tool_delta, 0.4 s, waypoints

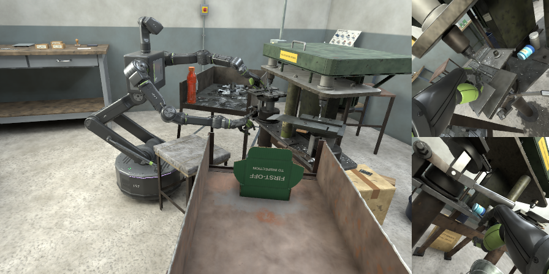R 294 646 1529, 74 67 -2, 67 -74 -2, 16, tips 15 25 124, 15 69 125, 6 44 75, -10 40 66, -21 39 60. L 336 450 1733, 17 99 -1, -99 17 2, 0, tips 33 -78 94, 28 -111 121, 5 -40 64, -10 -38 59, -22 -38 54. Base. Camera 1253, 1 41 91, 100 -2 0

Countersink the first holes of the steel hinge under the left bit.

R500504502500499499501t500500500i501500500m500500500r500500500l500500500 L498506504498500500500t500500500i499506502m500500500r500500500l500501501 B500500500
